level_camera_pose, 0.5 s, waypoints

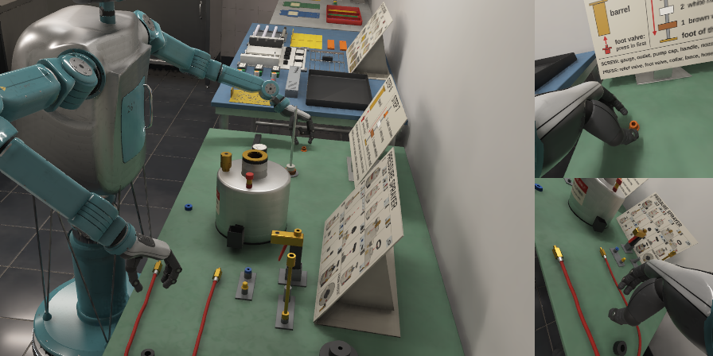R -191 754 899, 0 100 0, 91 0 41, 40, tips 15 19 124, 23 74 125, 6 74 125. L 184 833 1825, 17 87 -47, -97 5 -25, 20, tips 15 -22 124, 15 -71 126, 7 -44 74. Base. Camera 868, 3 48 88, 100 -6 0
R452688475500600500591500541040t500500500i500500500m500500500 L546708706517587453403505475020t500500500i500500500m500500500 B500500500

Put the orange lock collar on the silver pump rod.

Rm500499500 L547713704517587453403505475020m499501499
